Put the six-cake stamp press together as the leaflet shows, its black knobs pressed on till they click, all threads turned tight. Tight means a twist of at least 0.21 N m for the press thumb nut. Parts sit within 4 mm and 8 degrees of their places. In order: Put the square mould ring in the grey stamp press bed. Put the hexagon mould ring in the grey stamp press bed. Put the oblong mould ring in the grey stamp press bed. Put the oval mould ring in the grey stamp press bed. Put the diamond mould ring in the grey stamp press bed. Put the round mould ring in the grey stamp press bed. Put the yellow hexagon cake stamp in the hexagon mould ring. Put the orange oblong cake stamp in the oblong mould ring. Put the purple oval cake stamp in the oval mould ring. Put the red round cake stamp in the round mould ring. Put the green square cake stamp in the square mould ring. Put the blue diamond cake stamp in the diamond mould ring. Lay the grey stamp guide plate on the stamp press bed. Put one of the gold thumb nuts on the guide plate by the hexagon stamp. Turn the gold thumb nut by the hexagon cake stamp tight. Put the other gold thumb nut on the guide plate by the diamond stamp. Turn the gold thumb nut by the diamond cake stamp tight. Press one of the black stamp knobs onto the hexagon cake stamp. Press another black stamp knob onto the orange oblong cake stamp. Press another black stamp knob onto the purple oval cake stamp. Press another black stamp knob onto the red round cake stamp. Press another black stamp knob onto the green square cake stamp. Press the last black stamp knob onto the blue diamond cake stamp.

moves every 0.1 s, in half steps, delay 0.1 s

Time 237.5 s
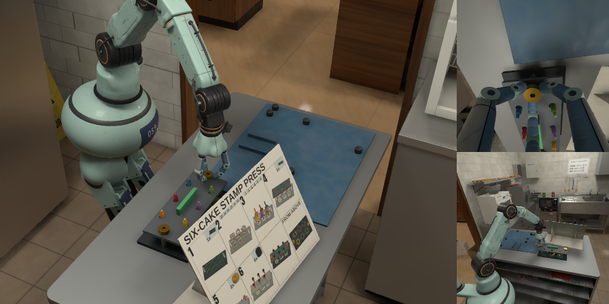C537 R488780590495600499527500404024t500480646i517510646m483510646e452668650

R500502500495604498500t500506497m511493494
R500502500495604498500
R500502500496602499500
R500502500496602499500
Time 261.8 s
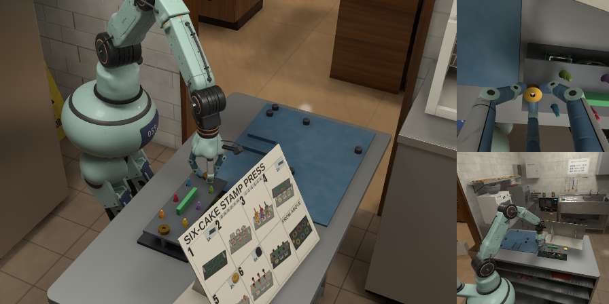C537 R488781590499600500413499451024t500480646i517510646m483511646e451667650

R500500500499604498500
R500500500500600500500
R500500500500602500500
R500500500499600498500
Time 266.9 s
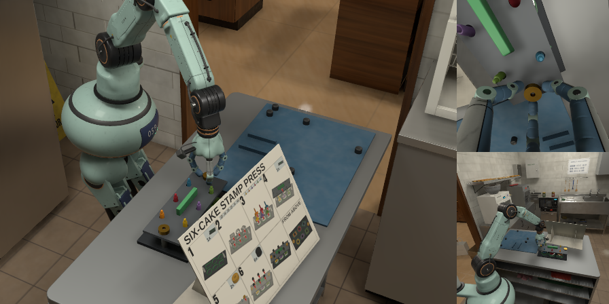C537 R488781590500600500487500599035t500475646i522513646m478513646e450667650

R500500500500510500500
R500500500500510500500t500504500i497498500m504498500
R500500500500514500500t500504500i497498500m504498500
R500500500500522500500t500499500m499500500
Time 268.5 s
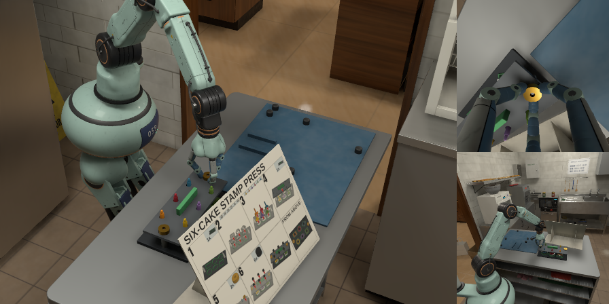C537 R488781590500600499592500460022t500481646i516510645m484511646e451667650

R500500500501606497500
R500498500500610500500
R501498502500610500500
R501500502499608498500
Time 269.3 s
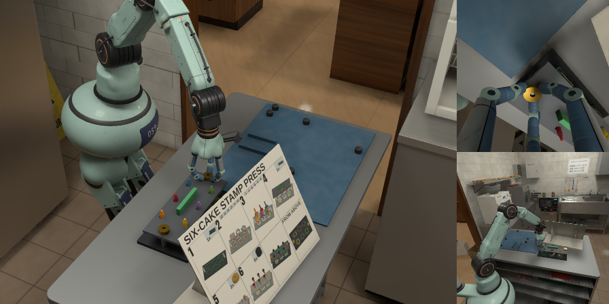C537 R488781589500600500468500405022t500481646i516510645m484510646e451667650

R501498502499554498500
R501498502500560500500
R500500500500562500500
R500500500500564500500
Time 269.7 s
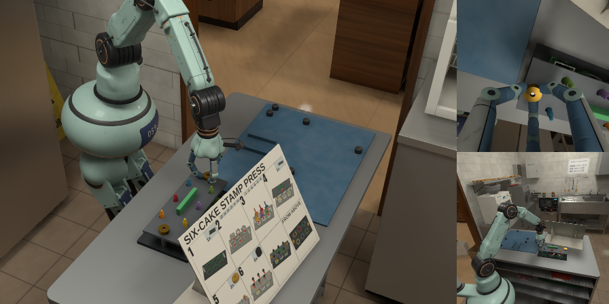C537 R488781590500600500431500427022t500481646i516510645m484510646e451667650

R501498502500564500500
R503498501500564500500
R502500499499564498500i477487486m522481484
R500498500497566499500
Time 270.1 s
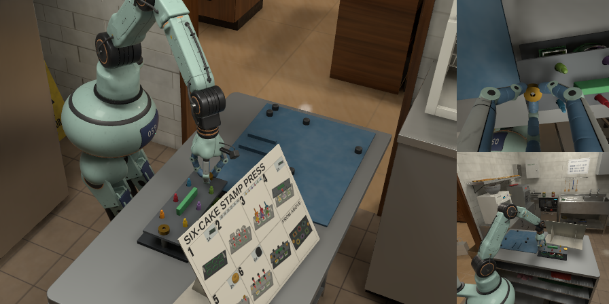C537 R488781590500600500405500468022t500481646i517509645m484511646e451667650

R502498499498566501500
R501500497500562500500i474490485m520481485
R501500497500546500500
R501500496500532500500i472492484
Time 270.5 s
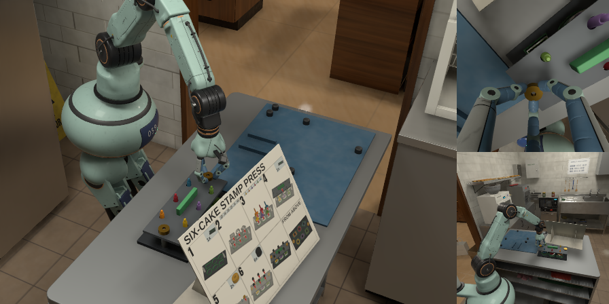C537 R488781590500600500401500513022t500481646i520506646m486510645e451667650

R499500498500494500500
hold
Ri470493484m517482486
hold
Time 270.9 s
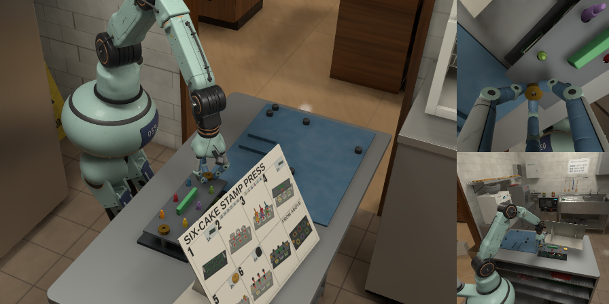C537 R488781590500600500401500513022t500481646i520507646m486509645e451667650

hold
R499500498500510500500
R499500498500520500500
R499500498500516500500i470494484m518482486
hold
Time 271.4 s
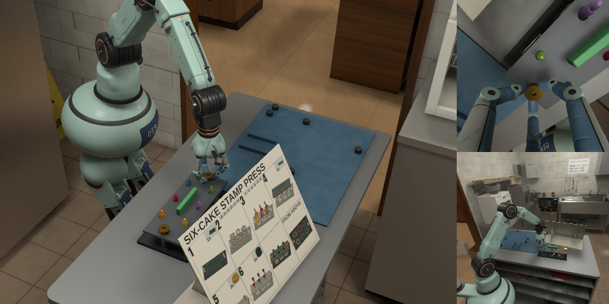C537 R488781590499600500402500521022t500481646i520507646m486509645e451667650

hold
Rt500515493i478492488m514486490
R497498499t500505498i491499497m505495497
Rt500499500i501501500m499500500
R499494498t500497500i502502500m497501500
R499478498t500495500i503503500m495502500
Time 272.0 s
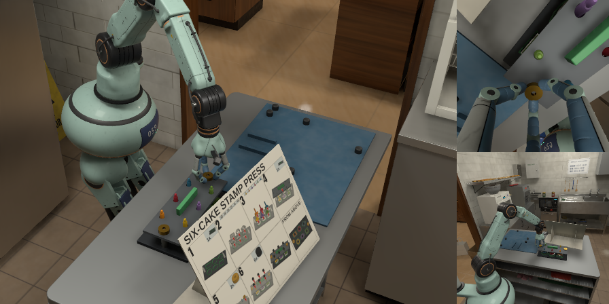C537 R488781590499600500402500522027t500478646i522507646m484510646e451667650

R503464501t500493500i504506500m492504500
R520462514500498500500t500495500i502505500m492504500
R538468525500494500500m495503501
R543480527500484500500i500502500m498501501
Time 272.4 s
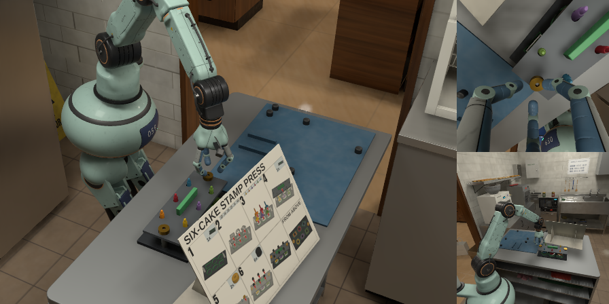C537 R492773593500600499402500520039t500472646i525513646m476514646e450664654

R541494526502472499500
R536502524502466499500
R531504521500466500500
R530504519500464500500
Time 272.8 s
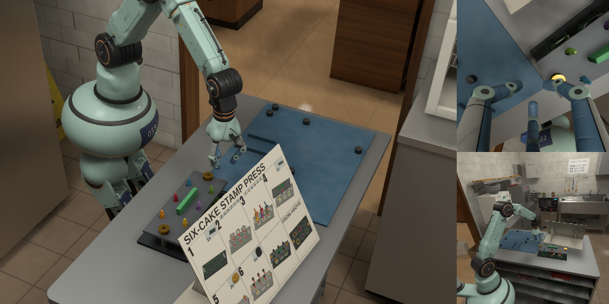C537 R499773598500600500400500500040t500472646i525514646m476514647e453664656

R529504517500464500500
R530504519500464500500
R528504520500466500500
R527506518500466500500
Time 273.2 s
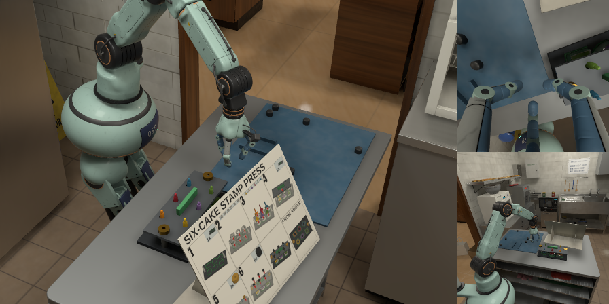C537 R506773602499600500404499473040t500472646i525514646m476514647e456665657

R529506517501464497500
R529506517501464497500
R528508520500466500500
R528508520500466500500
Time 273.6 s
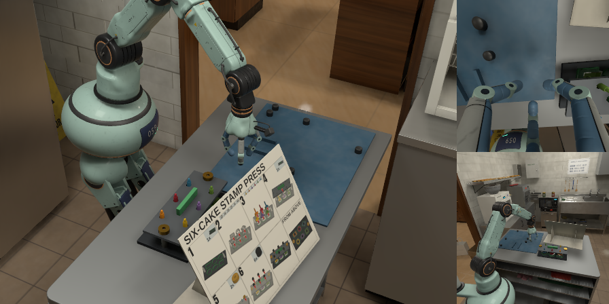C537 R512775606500600500414500448040t500472646i525514646m476514647e458666658

R529508517500466500500
R529508517500466500500
R528510520500464500500
R527510518500464500500
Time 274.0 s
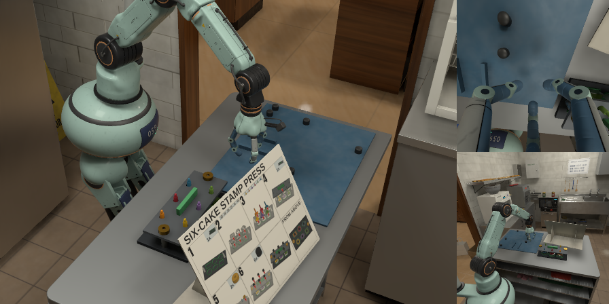C537 R519777611500600500433500425040t500472646i525514646m476514647e463669660

R527510518500464500500
R527510518500466500500
R529510517500466500500
R533514520502464499500
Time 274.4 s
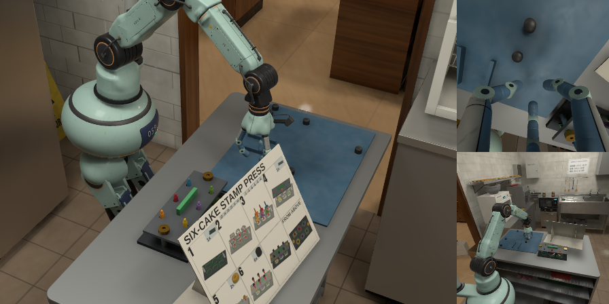C537 R525779615500600500456500410040t500472646i525514646m476514647e466671661

R535518522502466499500
R540522524499478498500
R541526528499488498500
R531524521
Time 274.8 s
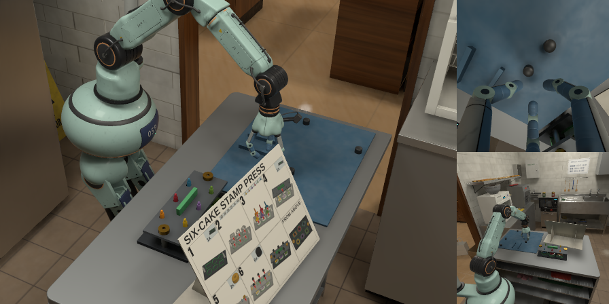C537 R533784620500600500473500404040t500472646i525514646m476514647e472675662

R517522513
R508514506500500500500
hold
hold
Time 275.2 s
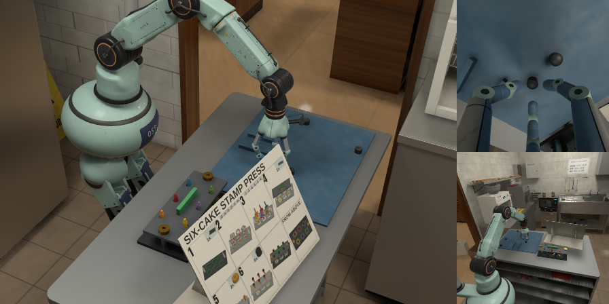C537 R536787622500600500473500404040t500472646i525514646m476514647e474677662

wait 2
R498512501t500501500i497499499m503498499
R498524501t500508498i489494496m511493496
R501530502t500502500i496498499m504498499
R501528502t500510497i488493495m512493495
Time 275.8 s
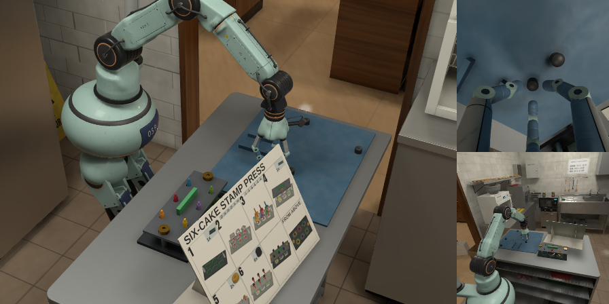C537 R536790622500600500473500404029t500476645i519511644m481511645e475679661

R500526500t500500501i500500501m500500501
R500522500t500498501i504503502m495503502
R498512501t500495502i508505504m491505504
R500504500
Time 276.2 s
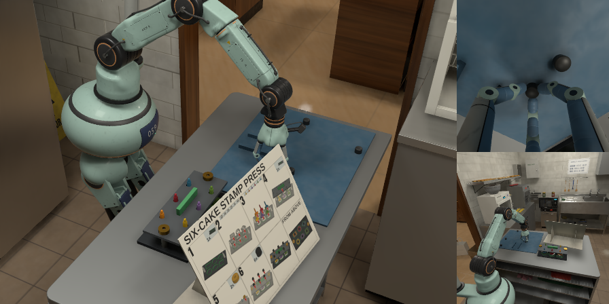C537 R536796622500600500473500404027t500477646i518511645m482510645e476681660

R500500500t500498501i502501501m497501501
Rm498501501
Rt500504500i496498500m503498500
hold
Rt500505500i496498500m504498500
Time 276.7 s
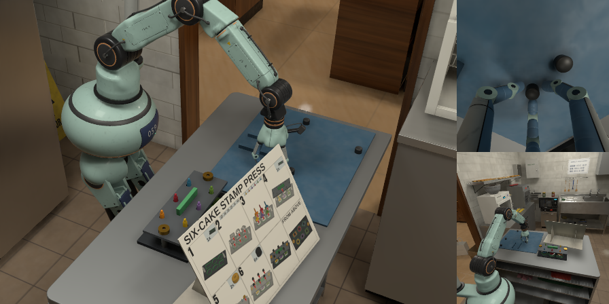C537 R536795622500600500473500404031t500477646i520512647m480512646e476681660

Rt500505500i496498500m504498500
Rt500501500i499499500m501500500
Rt500504499i494497498m505497498
Rt500505498i493495497m506496497
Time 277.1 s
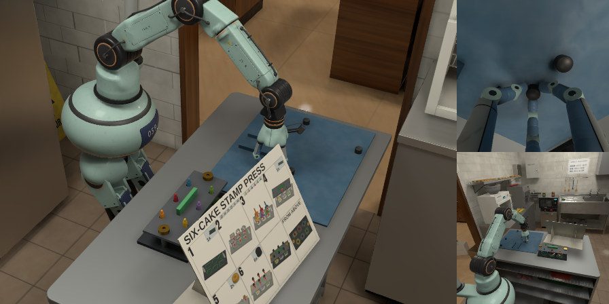C537 R536795622500600500473500404023t500481646i517510647m483510646e476681660

Rt500503499i495497498m504498499
Rt500503499
Rm503499499
hold
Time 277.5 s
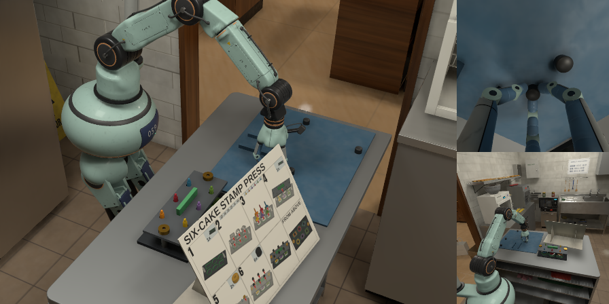C537 R536795622500600500473500404020t500482646i516510646m484509646e476681660

R500498500
R499482496
R493466492500498500500
R478458474
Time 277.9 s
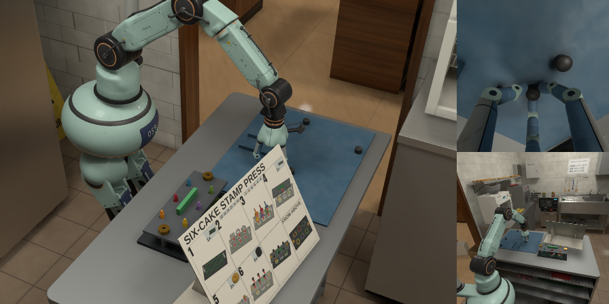C537 R536794622500600500473500404020t500482646i516510646m484509646e476680660

R463460454500494500500
R452462436500486500500
R443464427501476502500
R442466425501468502500
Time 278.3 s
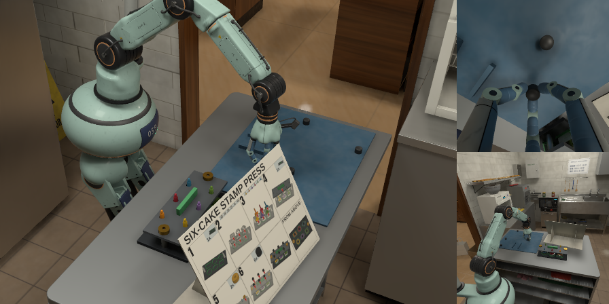C537 R529785613501600500479500402020t500482646i516510646m484509646e470676658

R443470427498464501500t500504498i496497498m504498498
R443474427498464501500i496496498m505497498
R442474425498464501500t500505498i495496498
R442476425500464500500
